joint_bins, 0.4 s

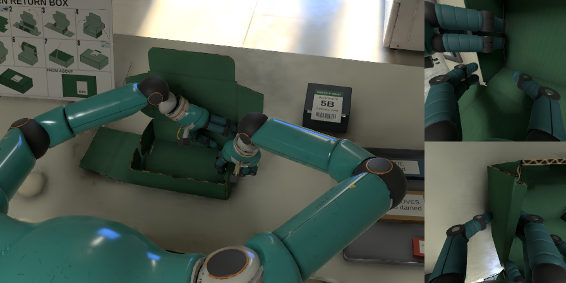R joints 97 65 -78 107 80 -58 -25, 536 -118 31, 20 28 -94, -5 96 27, 8, tips 0 -12 144, 12 12 146, -12 13 145. L joints 89 36 -53 83 79 -60 -36, 590 -81 77, 16 -63 -76, 12 78 -62, 59, tips 0 39 145, 12 -37 146, -12 -37 147. Torso joints 380. Base. Camera -245 -333 1061, 63 21 -75, 25 -97 -6

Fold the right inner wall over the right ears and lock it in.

128 128 128 128 128 128 128 21 128 127 128 128 129 128 128 130 129 126 127 127 127 127 130 126 120 128 128 128 128 128 128 128 128 128 128 128 128 128
